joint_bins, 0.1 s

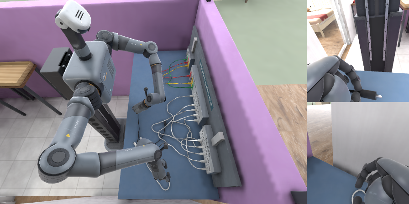R joints 91 111 -121 119 -135 55 -39, 444 -483 142, 40 11 -91, 9 -99 -8, 6, tips 17 31 108, 25 62 109, 6 44 75, -13 40 66. L joints 71 22 -97 86 -68 74 107, 255 -37 59, -12 40 -91, 87 48 10, 0, tips 15 -36 107, 24 -51 109, 6 -44 64, -13 -41 58. Torso joints 756. Base. Camera 403 -569 984, -3 53 -85, 100 -1 -4

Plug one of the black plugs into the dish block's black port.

128 128 128 128 128 128 128 15 128 128 128 128 128 128 128 128 128 128 128 128 130 140 125 142 124 131 124 0 128 128 128 128 128 128 128 128 128 128 127 127 128 128 128 128
